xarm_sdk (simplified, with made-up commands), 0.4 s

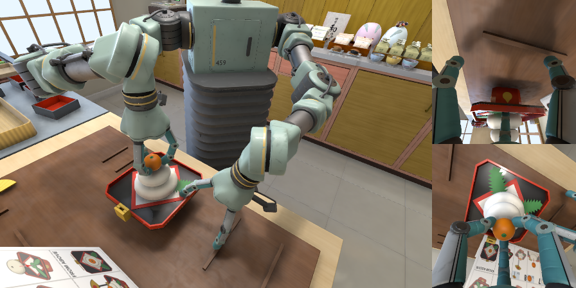R 448 -283 164, 1 0 -100, 79 61 1, 33, tips 0 -24 145, 20 12 145, -22 13 145. L 530 -154 61, -20 -32 -92, 98 -7 -19, 142, tips 0 82 147, 71 -41 147, -72 -37 147. Base. Camera 825 -236 515, -75 20 -63, 22 97 5
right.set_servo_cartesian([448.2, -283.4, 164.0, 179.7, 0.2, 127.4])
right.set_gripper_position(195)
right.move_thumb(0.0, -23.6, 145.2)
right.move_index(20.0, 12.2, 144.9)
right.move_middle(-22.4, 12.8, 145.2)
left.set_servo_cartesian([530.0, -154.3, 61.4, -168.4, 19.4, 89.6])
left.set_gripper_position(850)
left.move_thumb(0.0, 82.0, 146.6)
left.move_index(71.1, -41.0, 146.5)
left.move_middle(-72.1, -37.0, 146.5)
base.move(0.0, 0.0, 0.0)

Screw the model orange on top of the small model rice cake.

right.set_servo_cartesian([446.8, -283.9, 148.5, 180.0, -0.2, 127.6])
right.set_gripper_position(104)
right.move_thumb(0.0, 9.4, 126.1)
right.move_index(-16.2, -10.6, 115.9)
right.move_middle(16.6, -10.2, 115.2)
left.set_servo_cartesian([524.9, -147.2, 59.1, -168.7, 18.8, 89.8])
left.move_middle(-68.4, -34.6, 148.6)
base.move(0.0, 0.1, 0.0)
